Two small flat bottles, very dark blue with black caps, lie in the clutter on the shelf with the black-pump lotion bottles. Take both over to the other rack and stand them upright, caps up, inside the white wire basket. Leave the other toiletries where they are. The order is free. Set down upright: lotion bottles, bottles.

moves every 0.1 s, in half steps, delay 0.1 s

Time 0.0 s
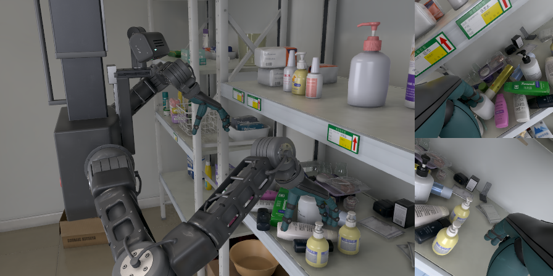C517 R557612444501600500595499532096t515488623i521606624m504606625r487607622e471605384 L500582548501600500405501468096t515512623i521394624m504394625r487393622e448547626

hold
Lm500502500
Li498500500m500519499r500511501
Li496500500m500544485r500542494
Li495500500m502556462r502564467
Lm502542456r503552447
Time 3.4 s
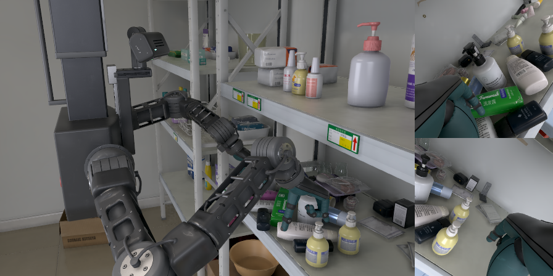C517 R557612444501600500595499532072t515488623i516605624m506544574r490540566e471605384 L537631536503600496400504509033t515486624i515420625m506456575r490460566e466575620

L526540489498506496500
L514522492499504498500
L506508499
hold
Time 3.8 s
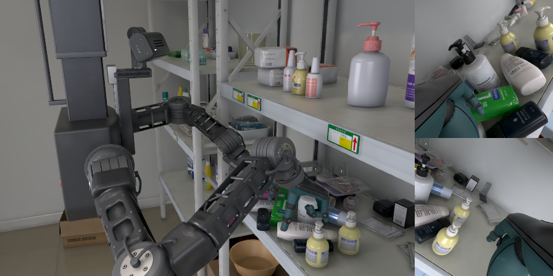C517 R557612444501600500595499532072t515488623i516605624m506544574r490540566e471605384 L542639533504600495401505513034t515487624i515420625m506456575r490460566e468580617

L500500500
hold
L502512499
L505528502
L506542503
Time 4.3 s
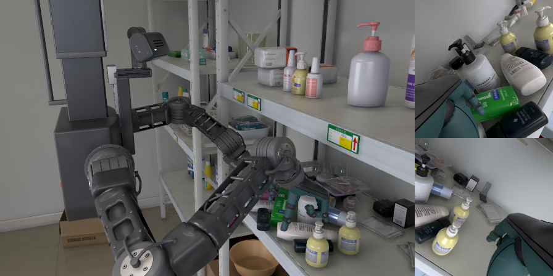C517 R557612444501600500595499532072t515488623i516605624m506544574r490540566e471605384 L543640533504600495401505513034t515487624i515420625m506456575r490460566e469581616

L506544503502500499500
L505540502
L504536500e503512496
L503528501
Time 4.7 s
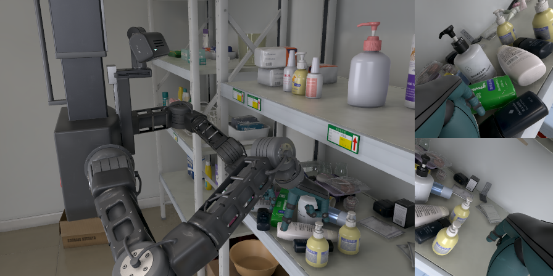C517 R557612444501600500595499532072t515488623i516605624m506544574r490540566e471605384 L544649534505600496401505513034t515487624i515420625m506456575r490460566e469586616

L503520501i500499500
L502512499
hold
L500500500
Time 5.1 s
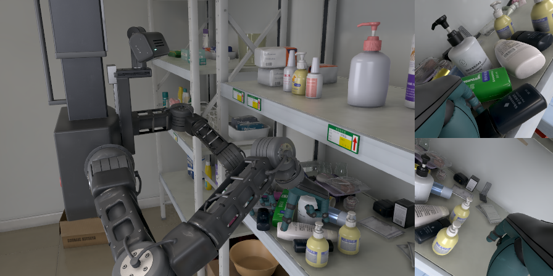C517 R557612444501600500595499532072t515488623i516605624m506544574r490540566e471605384 L544654534505600496401505513034t515487624i515420625m506456575r490460566e470587615

Li500499500
hold
hold
hold
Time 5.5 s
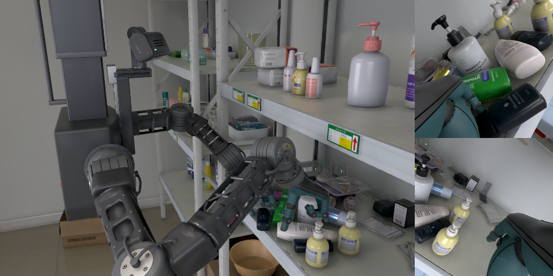C517 R557612444501600500595499532072t515488623i516605624m506544574r490540566e471605384 L544654534505600496401505513034t515487624i515420625m506456575r490460566e470587615

Lt500495500i500505500
hold
Lt500495500i500505500
Lt500496500i500505500
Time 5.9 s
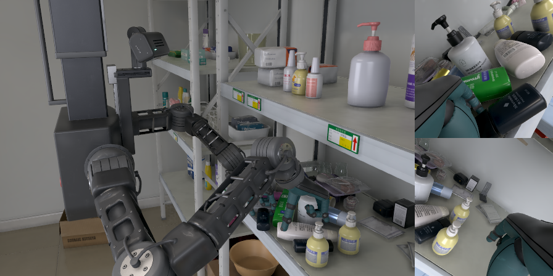C517 R557612444501600500595499532072t515488623i516605624m506544574r490540566e471605384 L544654534505600496401505513031t515485624i515422625m506456575r490460566e470587615

Lt500496500i500505500
Lt500496500i500505500
Lt499500500i500502500
Lt500496499i501506499m500500499r500500499
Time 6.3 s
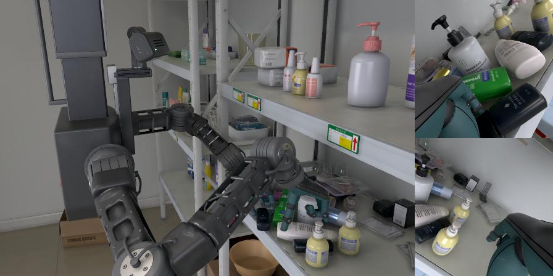C517 R557612444501600500595499532072t515488623i516605624m506544574r490540566e471605384 L545653534505600496401505513024t515480625i515426626m506456575r490460566e470587615

Lt500491498i501510498m500500497r500500497
Lt501488498i501512498
Li501511498m500500497r500500497
Lt501488498i501512498m500500497r500500497
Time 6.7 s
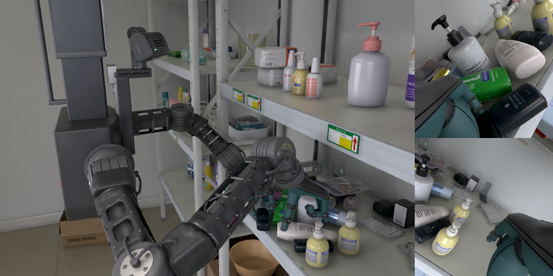C517 R557612444501600500595499532072t515488623i516605624m506544574r490540566e471605384 L544654534505600496401505513023t515479624i515428625m506456572r490460564e470587615

Lm500500497r500500497
Lm500500497r500500497
Lm500500497r500500497
hold
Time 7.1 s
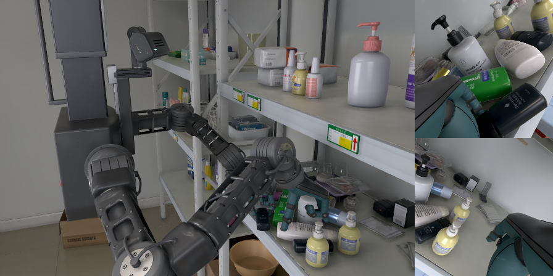C517 R557612444501600500595499532072t515488623i516605624m506544574r490540566e471605384 L544654534505600496401505513023t515479624i515428625m506456569r490460561e470587615

Lm500500497r500499497
Rt500510501i499490501 L500496500t500490498i501510498m500500497
Rt500512501i499489501 L500488500t500491498i501509498
Rt500513501i500487501 L500478500t500492499i501508499m500499498r500499499
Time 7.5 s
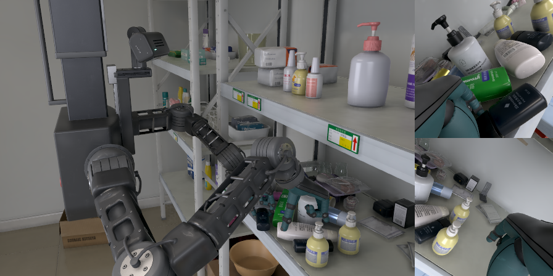C517 R557612444501600500595499532069t515490624i515603625m506544574r490540566e471605384 L544653534505600496401505513023t515479624i515428625m506456565r490459557e470587615

Rt500512500i500487500 L501470502t500493499r500498500
R501502511500496500500t500513500i500487500 L501462502501500497500i501507499m500499500
R507508535501490497500t500503500i500498500 L502456499t501493499m500500501
R512512552502484495500t500507500i500494500m500500498r500500498 L503452496r500500501e499472498
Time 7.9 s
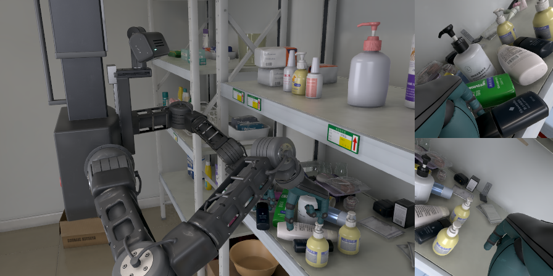C517 R557613445501600500595499533043t515506624i515585625m506544574r490540566e471604384 L544647534505600496401506513024t515480624i515428626m506455563r490457557e469585616

R514514556503480494500t499500500i500499500m501500500r500500499e514468501 L503454496t501494499i501506499e499472498
R513516554504480495500t500505500i500493500m500500499r500500499e526514515 L502458495501498497500m500500501r500501501e499478498
R515516558504478495500i500499500m500500501r500500501e538550529 L499458494e499478498
R520520571504474495500t500504500i500496500m499500500r500501500 L484448495501496497500e495474503
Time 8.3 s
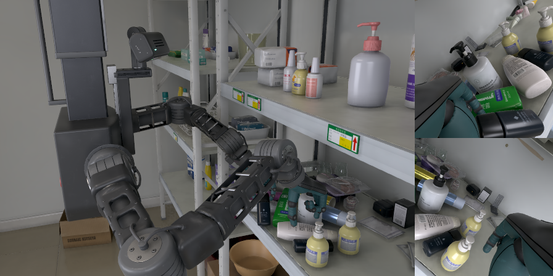C517 R560616456504600502589495545037t515510624i515581625m506544574r490540565e475599384 L545637533507600497401507513024t515480624i515428626m506455564r490457558e469579615

R522524579504468495500t500499500i500501500m500500501r500500501 L462442497501494497500r500500501e488468511
R523526578503466496500t500501500 L436452503500492500500m500500501e480468522
R524526571501466497500 L414466505500492504500e476472527
R524526562501464497500t500501500 L403474509500492504500e473478530
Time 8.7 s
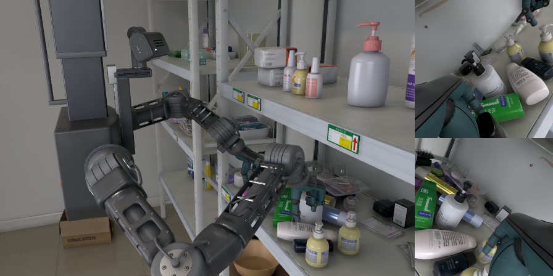C517 R565620473506600506577491564034t515512624i515580625m506544574r490540566e486613395 L537626533508600497401509509024t515480624i515428626m506455565r490458558e467573618

R526526554499464498500 L399476511500492504500e472476528
R528526544497466499500 L405476512501492506500e473476526
R526526536496466500500 L418474512501494506500e475476520
R526524527493466499500 L438478508502496504500
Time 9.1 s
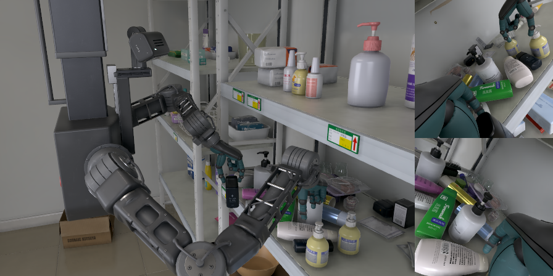C517 R570626485506600506557492582033t515513624i515580625m506544574r490540566e495619407 L516621535506600498400506503024t515480624i515428626m506455566r490458559e461568624

R526524520491468500500 L460482506501496502500
R526524511489468501500 L480490501
R524522503488468499500
R524522494486468499500
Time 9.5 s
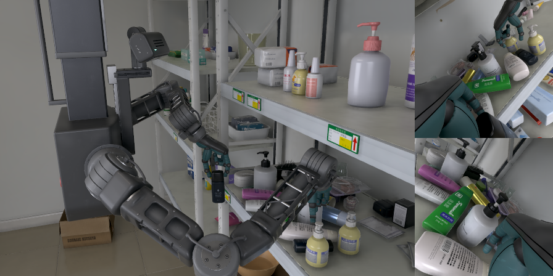C517 R576632489504600501534498594033t515513624i515580625m506544574r490540566e502619417 L506617536505600498400505500024t515480624i515428626m506455566r490458559e458565626

R522524486486468499500
R521520480486472499500
R518518479486476496500
R514512484489482497500
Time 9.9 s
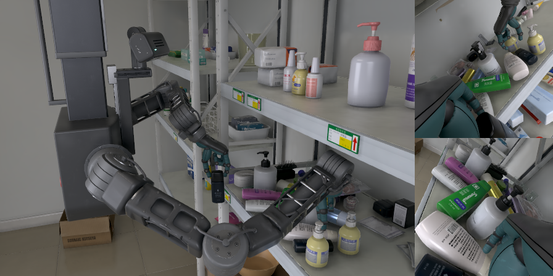C517 R581636486506599492511508599033t515513624i515580625m506544574r490540566e507617423 L506617536504600498400504500024t515480624i515428626m506455566r490458559e458565626

R509508486492488498500
hold
R501502497
hold
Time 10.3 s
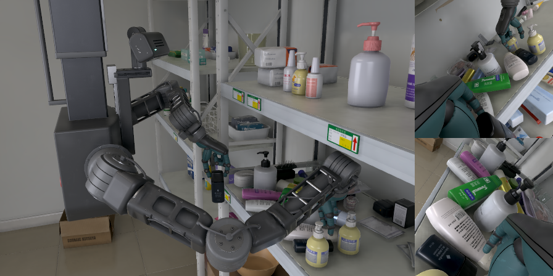C517 R583638483509599486502514599033t515513624i515580625m506544574r490540566e508615425 L506617536504600498400504500024t515480624i515428626m506455566r490458559e458565626

hold
hold
hold
hold
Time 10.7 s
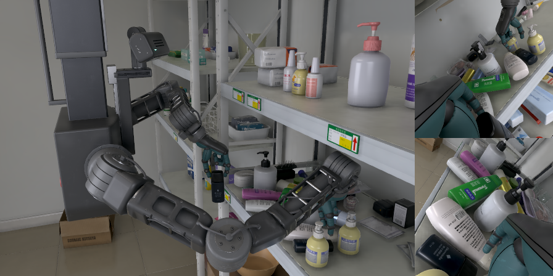C517 R583638483509599486502514599033t515513624i515580625m506544574r490540566e508615425 L506617536504600498400504500024t515480624i515428626m506455566r490458559e458565626

hold
R501516497
R501530497
R500540496498502501500
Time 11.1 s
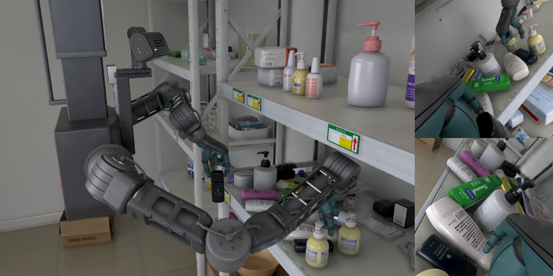C517 R583640483509599486502514599033t515513624i515580625m506544574r490540566e508616425 L506617536504600498400504500024t515480624i515428626m506455566r490458559e458565626

R501540497
R501538497
R502532499
R500532500
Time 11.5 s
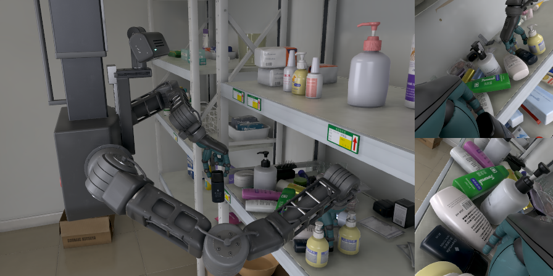C517 R583648482508599485503514599032t515513624i515578625m506544574r490540566e506619424 L506617536504600498400504500024t515480624i515428626m506455566r490458559e458565626

R498526501i500502500
R497522499
R499514498i500502500
R502506499i500501500
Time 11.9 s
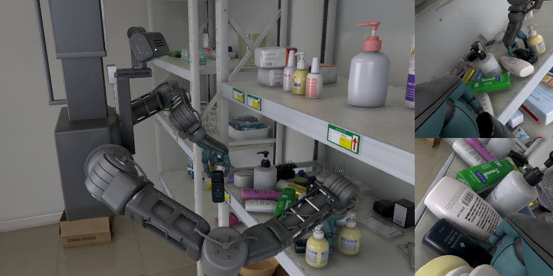C517 R583653482508599486503514599033t515513624i515580625m506544574r490540566e505621424 L506617536504600498400504500024t515480624i515428626m506455566r490458559e458565626

hold
hold
hold
hold
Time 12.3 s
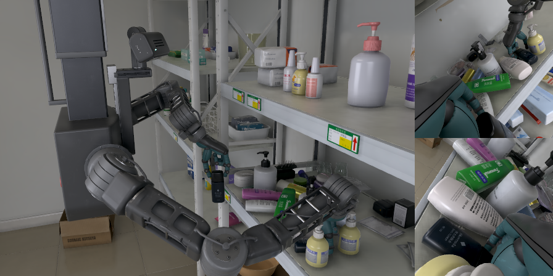C517 R584653482509599486503514599033t515513624i515580625m506544574r490540566e505621424 L506617536504600498400504500024t515480624i515428626m506455566r490458559e458565626

R499502498t500502500i500499501
R499498498t500505500i500496500
Ri500495500
R500498500t500505500i500495500
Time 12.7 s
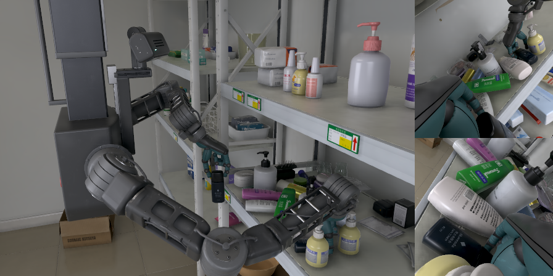C517 R584653482508599486503514599031t515515625i515579626m506544574r490540566e505621424 L506617536504600498400504500024t515480624i515428626m506455566r490458559e458565626

Rt500504500i500495500
Rt500504500i500495500
Rt500504500i500498500
Rt500503499i500496499
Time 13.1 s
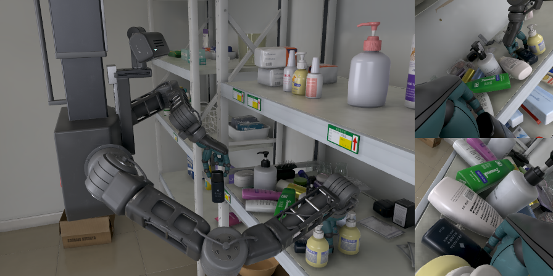C517 R584653482508599485503514599024t515519625i515574626m506544574r490540566e506621424 L506617536504600498400504500024t515480624i515428626m506455566r490458559e458565626

Rt500507499i501492499m500500498r500500498
Rt501511498i502487498m500500497r500500497
Rm500500497
Rt501512498i501487498m500500497r500500497
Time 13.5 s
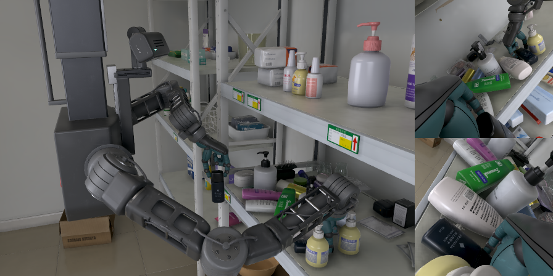C517 R584653482508599485503514599023t515520624i515573625m506544573r490540565e506621424 L506617536504600498400504500024t515480624i515428626m506455566r490458559e458565626

Rm500500497r500500497
Rm500500497
Ri501488497m500500497r500500497
hold
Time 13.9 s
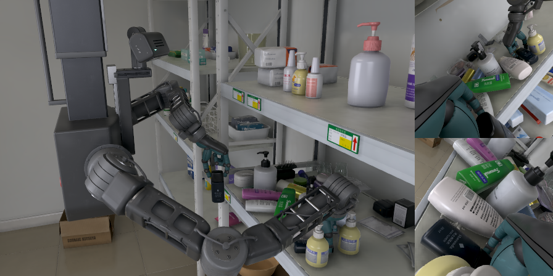C517 R583653482508599485503514599023t515520625i515572626m506544569r490540561e506621424 L506617536504600498400504500024t515480624i515428626m506455566r490458559e458565626

Rm500500497r500501497
hold
Rm500500497r500501498
hold
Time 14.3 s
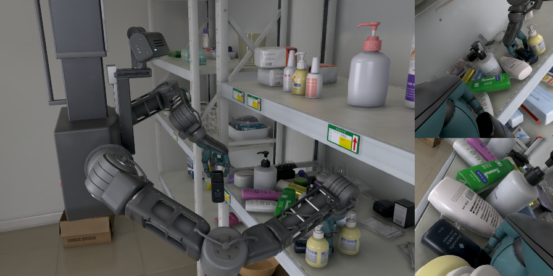C517 R583653482508599485503514599023t515520625i515572625m506544566r490541558e506621424 L506617536504600498400504500024t515480624i515428626m506455566r490458559e458565626

hold
Rm500501498r500501499
hold
R500496500t500511498i501491498m500501499r500502499
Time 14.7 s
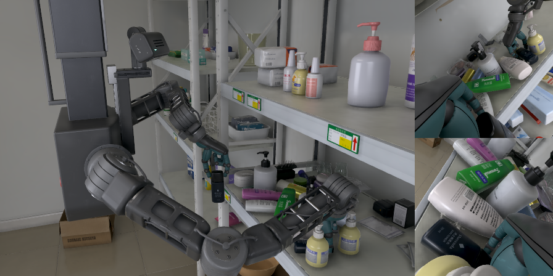C517 R584653482508599485503514599023t515520625i515572625m506544563r490542557e506621424 L506617536504600498400504500024t515480624i515428626m506455566r490458559e458565626

R500490500501500502500t500510498
R498480501t500509499i501492499
R499472503504502503500t500508499i501492499m500500501
R500462504505502504500t500507499i501493499r500499501
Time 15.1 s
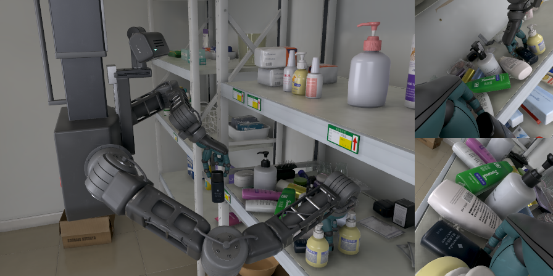C517 R583651482508599486503514599023t515520624i515573625m506545562r490543556e506620424 L506617536504600498400504500024t515480624i515428626m506455566r490458559e458565626

R498454505507502505500m500500502
R498448508511504508500r500499502 Lt502494500
R495446507514506513500
R496444509517506516500t500506499m500499501
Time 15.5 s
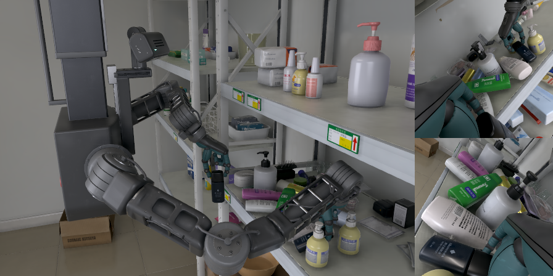C517 R582642484503600492504508600023t515520625i515573625m506545564r490542557e507618425 L506617536504600498400504500024t515480624i515428626m506455566r490458559e458565626

R495444512518506517500
R490444512521506518500i501493499
R476444510524508519500m500500501r500500501e498496492 Lt499494499
R455450506523510517500e483508468
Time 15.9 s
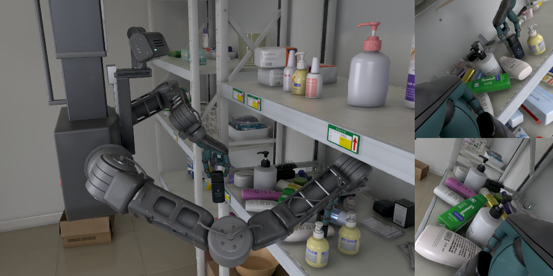C517 R580629486491599506509495599023t514520625i515573625m506544565r490542558e510615427 L506617536504600498400504500024t517480625i515428626m506455566r490458559e458565626

R427468498517516511500 L500500500
R404486494511520503500
R392502489501520497500
R390508489494518494500
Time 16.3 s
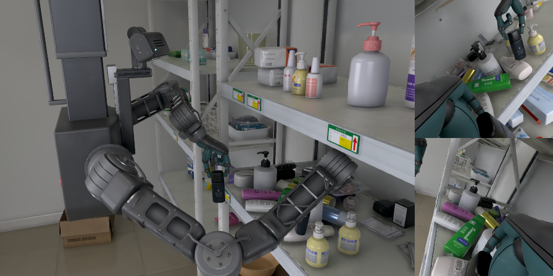C517 R565622487485597520521483596023t514520625i515573625m506544566r490542559e501620415 L506617536504600498400504500024t516480625i515428626m506455566r490458559e458565626

R392498492492518493500
R393482498489518492500
R398464504487518493500
R405452510486516494500
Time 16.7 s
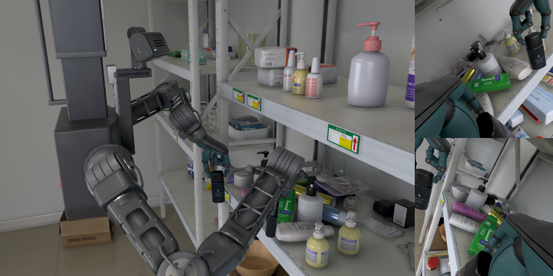C517 R542621486493598516534487593023t514520625i515573625m506544566r490542559e485618396 L506617536504600498400504500024t516480625i515428626m506455566r490458559e458565626

R415444511486514496500
R430444513489510497500
R451454510492508498500
R472468506495506498500
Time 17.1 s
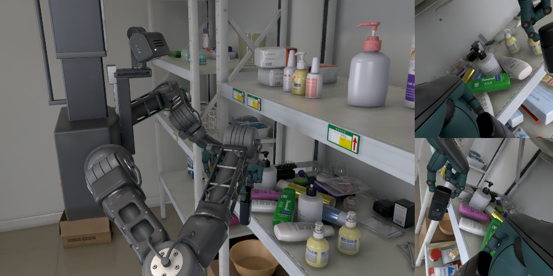C517 R523610488499600506543495590023t514520625i515573625m506544566r490542559e483608391 L506617536504600498400504500024t516480625i515428626m506455566r490458559e458565626

R488484502t502506499i501494499
hold
R500500500
hold
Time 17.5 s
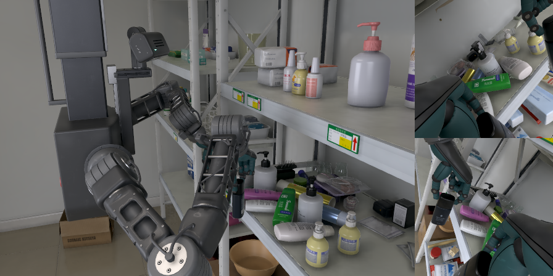C517 R519606488500600504546497589023t516520625i515573625m506544566r490542559e485606392 L506617536504600498400504500024t516480625i515428626m506455566r490458559e458565626

hold
hold
hold
B500503500
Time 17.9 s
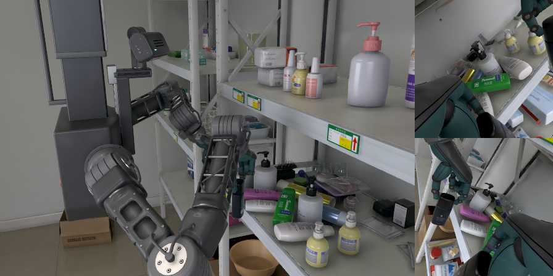C517 R519606488500600504546497589023t516520625i515573625m506544566r490542559e485606392 L506617536504600498400504500024t516480625i515428626m506455566r490458559e458565626

B500507500
B500512500
B500517501
B500522501
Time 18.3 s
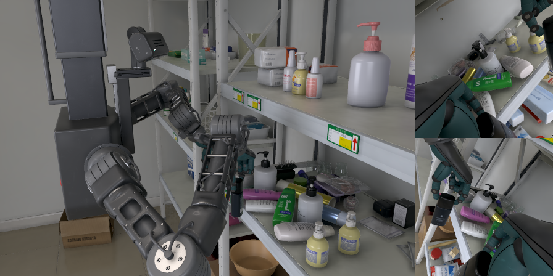C517 R519606490500600504546497589023t516520625i515573625m506544566r490542559e484606395 L505617538504600498400504500024t516480625i515428626m506455566r490458559e457565629

B500526501
B500530501
Rt499507499i500494499 B500534501
B500538501
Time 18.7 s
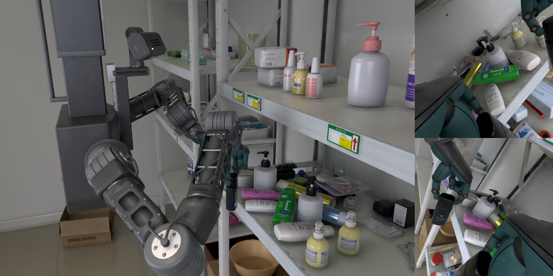C517 R515606502500600504545497589023t516520625i515573625m506544566r490542559e481606405 L502617549504600498400504500024t516480625i515428626m506455566r490458559e453565640

B500542501
B500545501
B501549501
B501553501
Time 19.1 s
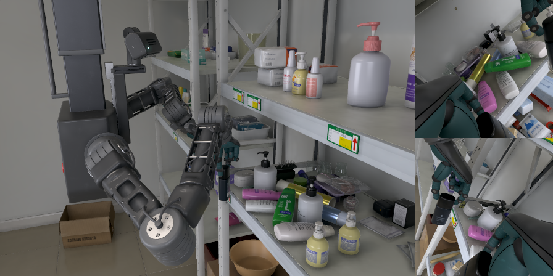C517 R510606519500600504545497589023t515520624i515573625m506544566r490542559e475606423 L496617567504600498400504499024t516480625i515428626m506455566r490458559e447565657

B500556501
B500559502
B500561502
B501564502
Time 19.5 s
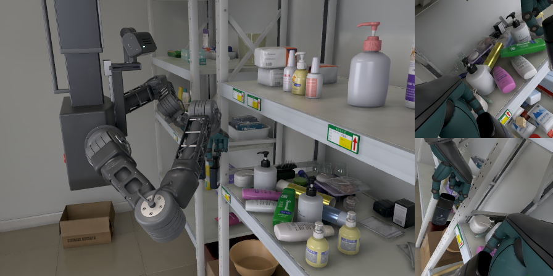C517 R502606543499600504545497589023t515520624i515573625m506544566r490542559e468606446 L488617590504600498400504499024t516480625i515428626m506455566r490458559e439565680

B501566502
B501568502
B501570502
B501572502
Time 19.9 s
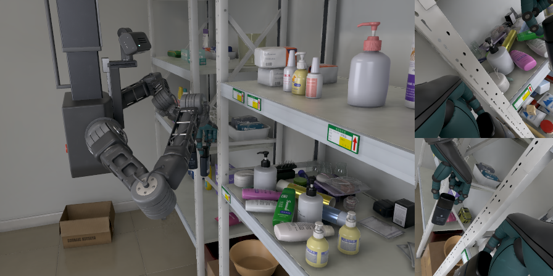C517 R493606571499600504544497590023t515520624i515573625m506544566r490542559e460606474 L479617618504600498400504498024t516480625i515428626m506455566r490458559e429565708

B501573502
B501574502
B502574502
B502575502
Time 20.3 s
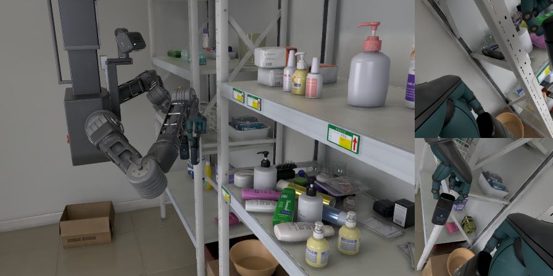C517 R483606602499600504544497590023t515520624i515573625m506544566r490542559e451606505 L468617649504600498400504498024t516480625i515428626m506455566r490458559e418565738

B502575502
B502575502
B502574502
B502573502
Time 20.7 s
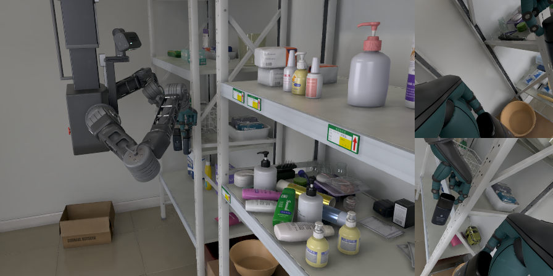C517 R473606634499600504543497590023t515520624i515573625m506544566r490542559e441606536 L458617681504600498400504497024t516480625i515428626m506455566r490458559e407565770

B502572502
B502571502
B502569502
B503567502
